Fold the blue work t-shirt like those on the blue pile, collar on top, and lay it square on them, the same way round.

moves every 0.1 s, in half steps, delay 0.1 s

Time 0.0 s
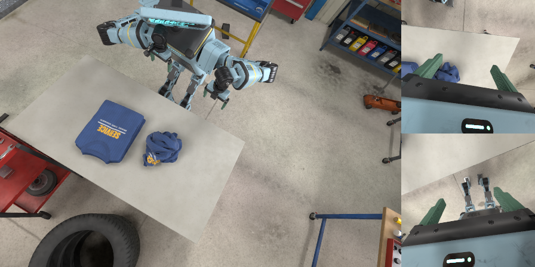C566 R479736454500600500417500556110e409709473 L555732398499600500582501443110e621698430

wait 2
L499500496499500503500
L495502491497498505500
L492504484496498508500
L490506476495496510500
L486508471494496513500e503512497
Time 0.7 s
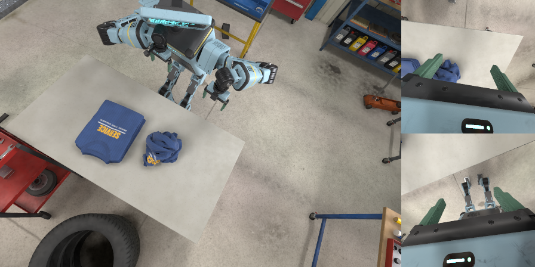C566 R479736454500600500418500557110e409709473 L553733395495600498583503444110e622699430

L482510466492496515500e503512497
L482508458489494518500e506522494
L480508452489494523500e505530490
L475510445487494525500e504534488
L473510439486492526500e502534487
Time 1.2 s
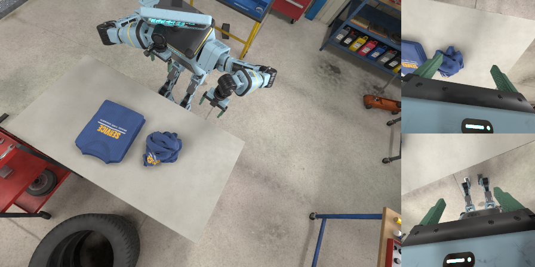C566 R479737454500600500417500556110e409709473 L548735384478597489584513447110e623704428

L471508432484492527500e501536485
L471508425482492527500e501540483
L469506420480490530500e498540482
L468504418479490530500e495546479
L467504414477492531500e492548477
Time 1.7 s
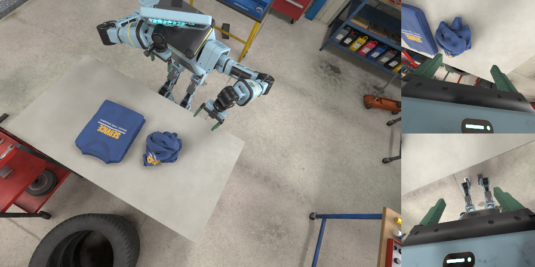C566 R479736454500600500417500556110e409709473 L540737365456585473583527451110e623714424

L464504411475492532500e490548476
L461502408472492530500
L459500408470492531500
L456498412470494529500
L454494412467494528500e473548469
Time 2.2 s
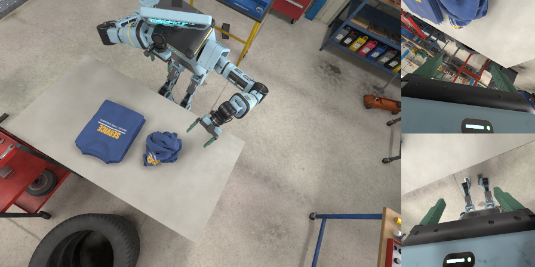C566 R479737454500600500417500557110e409709473 L529737341437561452577538448110e620728417

L450490415462496525500e469544470
L450480420455496523500e467538471
L452472427449496519500e465534472
L459458440445498512500e466530475
L464448455442498505500e467524477
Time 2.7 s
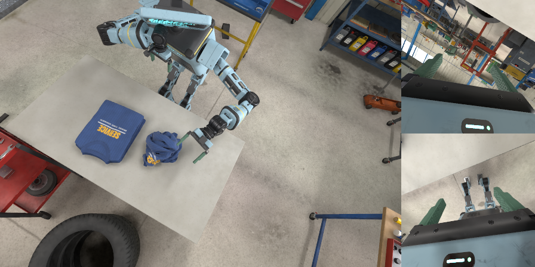C566 R479737454500600500417500557110e409709473 L516732321429524433570531436110e611740408

L468444467443500500500e473516482
L468442479442502496500e473512482
L463440491441504494500e473508482
L457442504442506492500e471510482
L450446515442508490500e468510481
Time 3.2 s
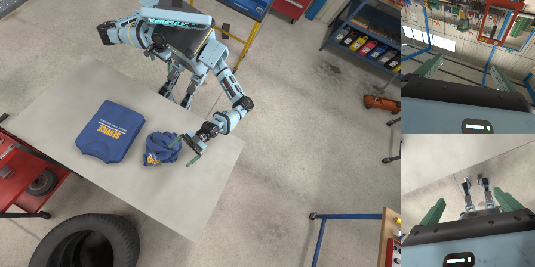C566 R479736454500600500417500557110e409709473 L505715315427485433568488428110e601744402

L443454525441512488500e469508483
L439462537442514486500e466506482
L435470545442516484500e467506484
L427484554442518479500e465504482
L425496559443520475500e465498482
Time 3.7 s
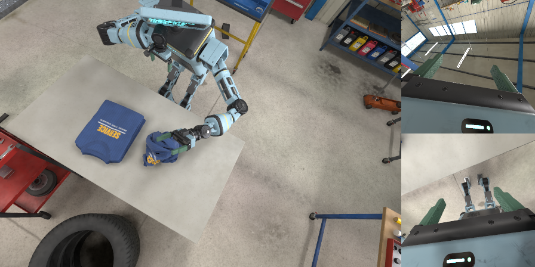C566 R479736454500600500417500557110e409709473 L488706326416465459554442439110e592745397

L426508563446522472500e467496484
L429520564448524471500e465492482
L431534563449524468500e465494484
L434542560451522466500e466492486
L439556556452522463500e466490486
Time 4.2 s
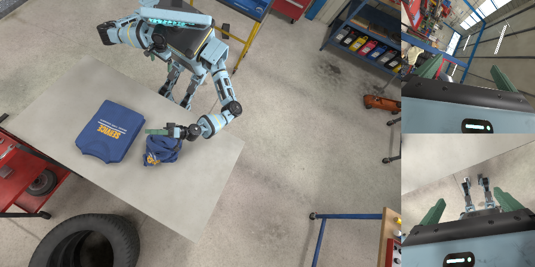C566 R479737454500600500417500556110e409709473 L471711342403476490526410465110e585744394

L445562550453522461500e464490487
L453570543456522458500e466486488
L463574534458520457500e466484488
L472576524460518456500e470484491
L480578517462516456500e470484491
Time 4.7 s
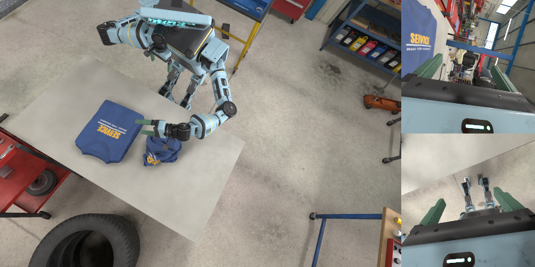C566 R479737454500600500417500557110e409709473 L459730353402513512487401505110e576741390

L488576508464514455500e470486493
L496574499466510455500e470484493
L503566491468508456500e473480494
L510560486468508456500e473482494
L516554480471506457500e475482496
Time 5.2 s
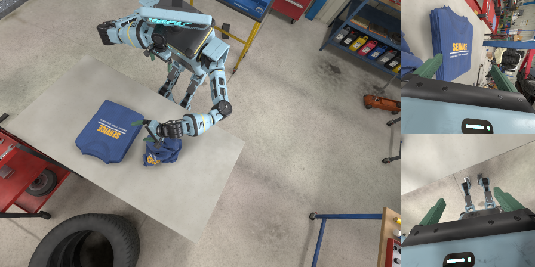C566 R479737454500600500417500556110e409709473 L457749354417555511452421539110e568737388

L521546474473502458500e476486498
L524538471475502462500
L526532470475500464500
L528524470476498466500
L528516470478498467500e478490499
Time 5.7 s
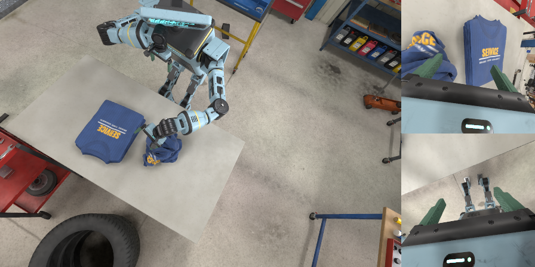C566 R479737454500600500417500556110e409709473 L464761345445583493429458557110e561732387

L528512470482498470500
L527510472483496474500
L525502475484496476500
L522500478484496478500
L520496478487496481500e490494501
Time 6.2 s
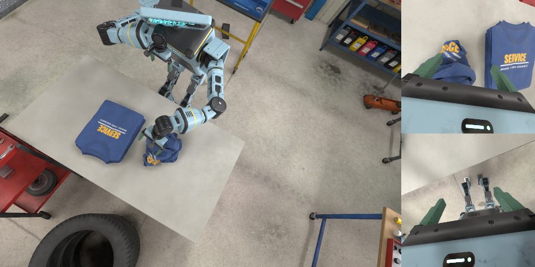C566 R479737454500600500417500556110e409709473 L470762338464591478421483559110e557729387

L519498481490496484500e487500500
L514498485492496488500
L511496490492496490500
L508498493495498491500
L505496496496500495500
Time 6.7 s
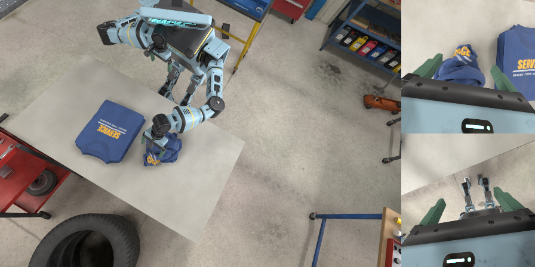C566 R479737454500600500417500556110e409709473 L475761334477592469418498557110e555728387

L503500497
hold
hold
hold
L495526491500500500484
L491552480498500501469
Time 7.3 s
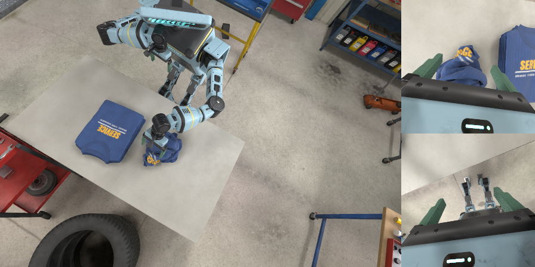C566 R479737454500600500417500557110e409709473 L475761333478592468418500557110e554727387

L487566473
L487564473499498503474
L487564475
L490562476498500501500
L492556484
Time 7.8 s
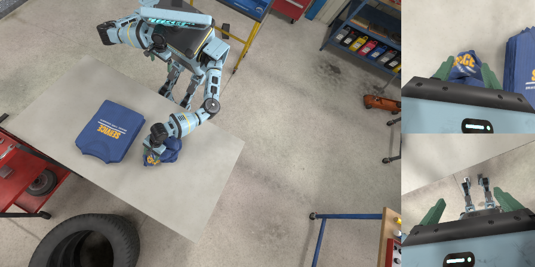C566 R479736454500600500417500557110e409709473 L471779326477592468418499557063e548736387

L497548491498500501500
L498546494
L496546495
L496546495
L496542495
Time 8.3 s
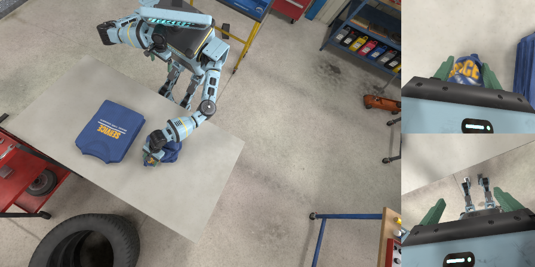C566 R479736454500600500417500556110e409709473 L470792324477591467418500557063e545741388

L499528498
hold
hold
L500500500500500500484
hold
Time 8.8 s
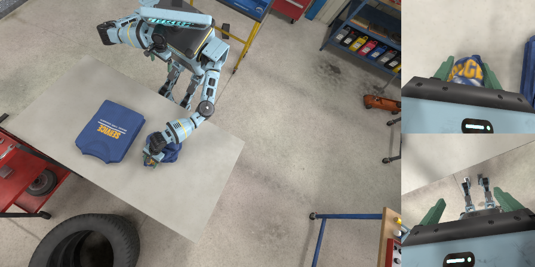C566 R479736454500600500417500556110e409709473 L470796324476591467418499557063e545743389

hold
hold
L500500500500500500490
L500500500500500500490
L500500500500500500494
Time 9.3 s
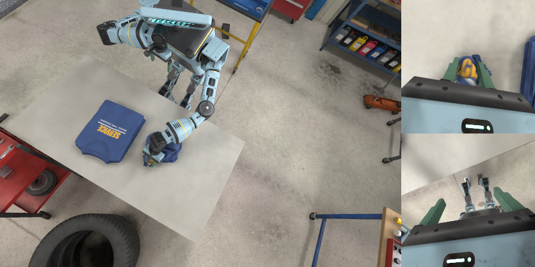C566 R479736454500600500417500557110e409709473 L470796323476591467418499557037e545743389

hold
hold
hold
L500500500500500500490
L500500500500500500490
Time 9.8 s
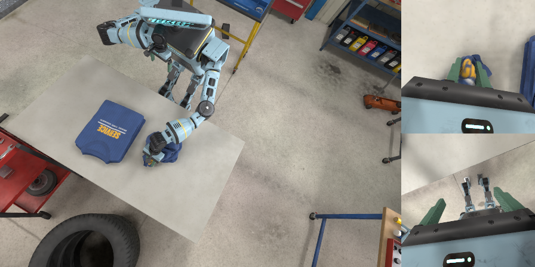C566 R479736454500600500417500557110e409709473 L470796324476591467418499557031e545743389

L500500500500500500494
hold
L500502500500500500492
L500502500500500500492
hold
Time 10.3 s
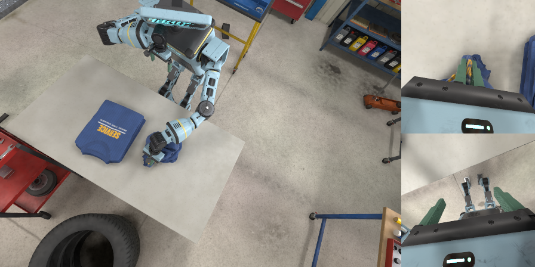C566 R479736454500600500417500557110e409709473 L470796324476591467418499557009e545743389

hold
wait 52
L499460504493500504500
L501418508486502509500
L501398510483504512500
L502402512483504512500
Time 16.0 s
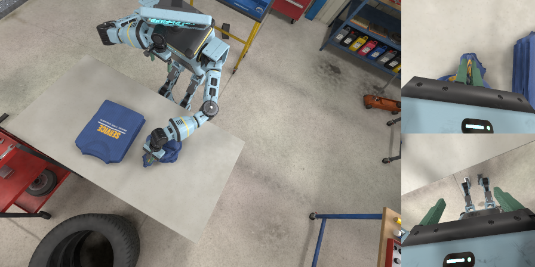C566 R479736454500600500417500557110e409709473 L470786325472588461418500558008e550740388

L500404513483502512500
L502404512485502511500
L502402512485502511500
L502400512483504512500
L500402513483504512500e523468501
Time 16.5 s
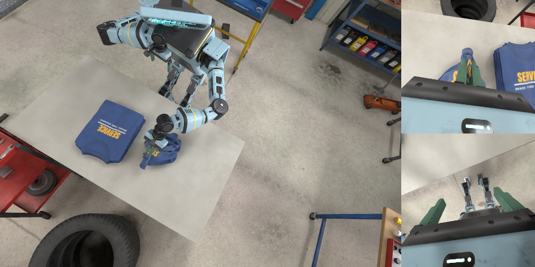C566 R479737454500600500417500557110e409709473 L471760328462577449420500560008e561733387

L500402513483504512500e522466501
L499400522485504513500
L501400529484506514500
L499398534484510516500
L499398534484510516500
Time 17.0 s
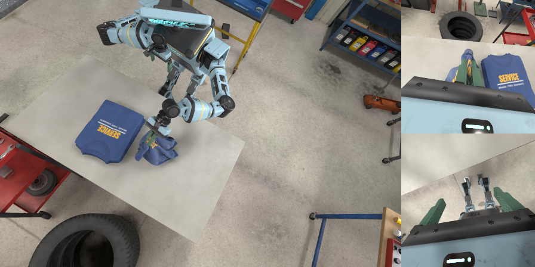C566 R479736454500600500418500557110e409709473 L471733334451563440423500563008e568725388

L499398534484508516500
L499398534484508514500e515470506
L499398534484510514500
L499396534484510516500
L501398534484508516500
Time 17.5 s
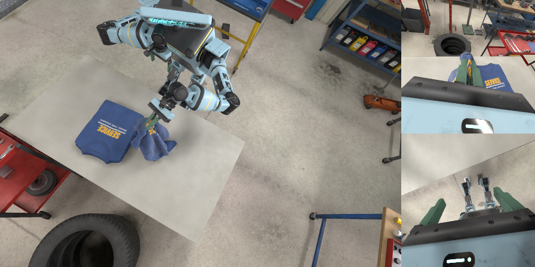C566 R479736454500600500417500556110e409709473 L471706343438546437428499570008e572718389

L501396535484508516500
L499396536484510516500
L499398536484510516500e500470506
L500404538485508513500e498468507
L499410540487506513500e494470506
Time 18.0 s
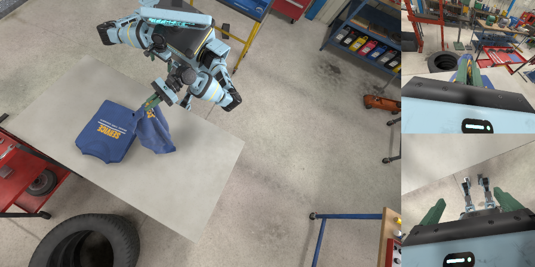C566 R479737454500600500418500557110e409709473 L471676354427525437435500576008e572710391

L498414543490506514500
L499416542492508513500
L499414542492508513500
L499414542489506512500
L500414544489506512500
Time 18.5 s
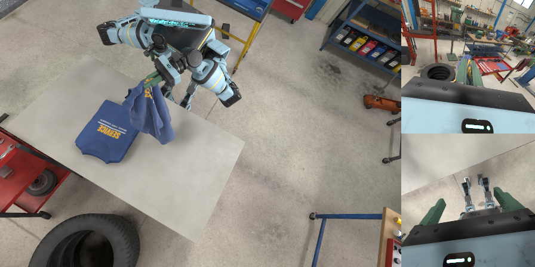C566 R479736454500600500418500557110e409709473 L471655364421512440439499580008e570704392

L500414544490506514500
L499414542492508513500e485462513
L499414542492508513500
L500414544490506514500
L501422540489506512500
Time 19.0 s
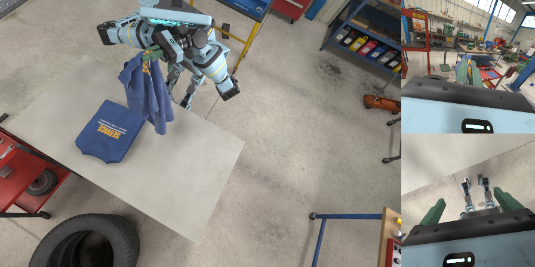C566 R479736454500600500417500557110e409709473 L471632376417498445445499583008e565695395

L500448525
hold
hold
L501502497
hold
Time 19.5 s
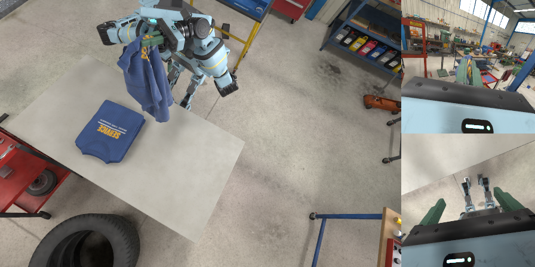C566 R479737454500600500417500556110e409709473 L471624380416492447446500584008e562690397

hold
hold
hold
hold
hold
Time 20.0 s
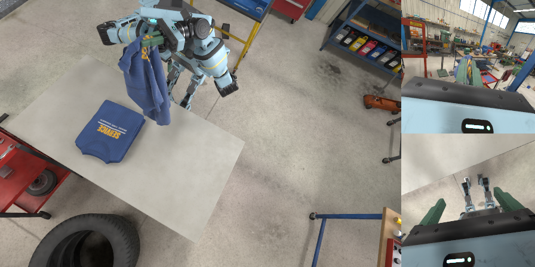C566 R479737454500600500417500557110e409709473 L471624380416492447446500584008e562690397

hold
hold
hold
hold
hold
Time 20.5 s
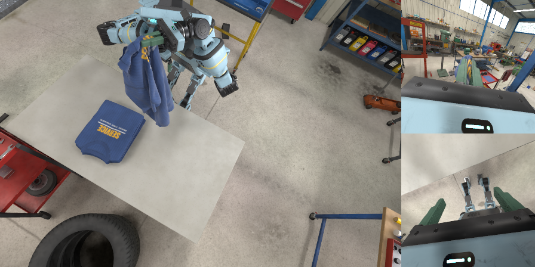C566 R479736454500600500417500557110e409709473 L471624380416492447446500584008e562690397

hold
hold
hold
hold
hold
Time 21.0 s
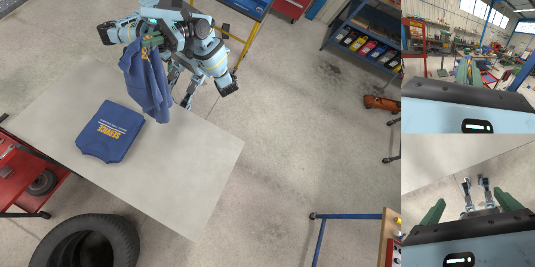C566 R479736454500600500417500557110e409709473 L471624380416492447446500584008e562690397

hold
hold
hold
hold
hold
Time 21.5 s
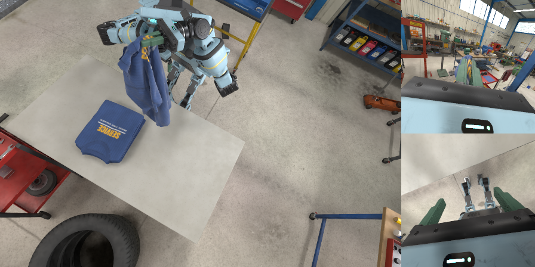C566 R479737454500600500417500557110e409709473 L471624380416492447446500584008e562690397

hold
hold
hold
hold
hold
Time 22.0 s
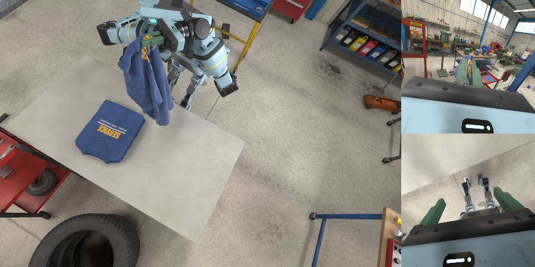C566 R479737454500600500417500557110e409709473 L471624380416492447446500584008e562690397

hold
hold
hold
hold
hold
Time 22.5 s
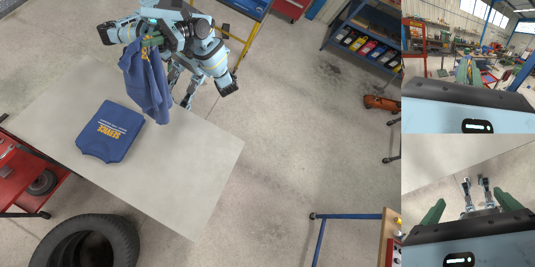C566 R479737454500600500417500557110e409709473 L471624380416492447446500584008e562690397

hold
hold
hold
hold
hold
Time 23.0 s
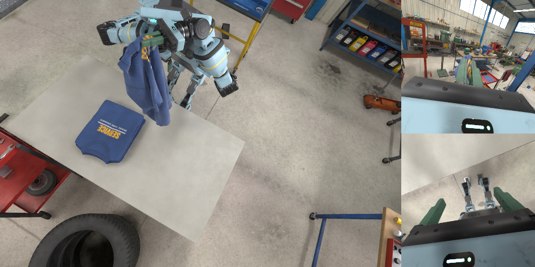C566 R479737454500600500417500557110e409709473 L471624380416492447446500584008e562690397

hold
hold
hold
hold
hold
hold
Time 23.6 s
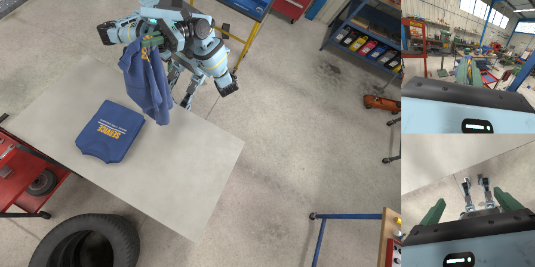C566 R479737454500600500417500557110e409709473 L471624380416492447446500584008e562690397

hold
hold
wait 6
R458496501500490500500e466496524
R414492501500482500500e429476560
R394490504500478500500e418460582
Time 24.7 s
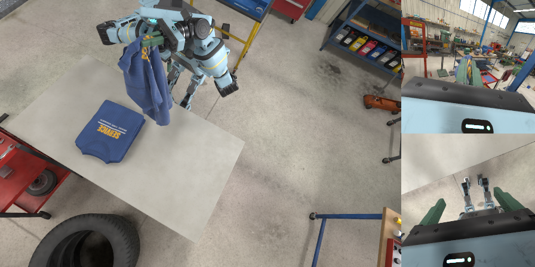C566 R474736454500600500415500552110e402707479 L471624380416492446446500584008e562690397

R396488503500478500500e428458587
R399488502500478500500e438460591
R408488501499480498500e448464589
R445488499497496492500e467472566
R484490497497514484500e480488541
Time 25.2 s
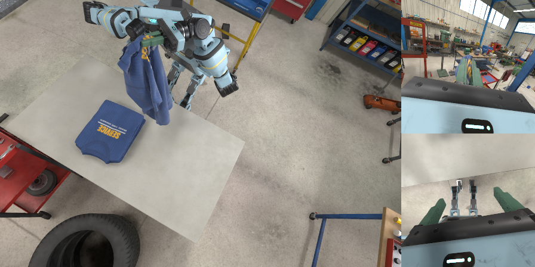C566 R449733454501600499407501536110e388699499 L471624380416492447446500584008e562690397

R504490494496522480500
R506490494493522479500
R506490494493522479500
R506490494493522479500
R506488494493522479500
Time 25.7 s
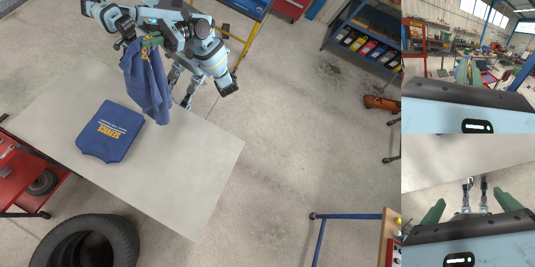C566 R448730453517598493416519551110e383699507 L471624380416492447446500584008e562690397

R504488492495524479500e483520518
R502486493497522478500e483522518
R500484494497522478500e484520520
R501482496497522478500e483518525
R499480496497522478500e486512526
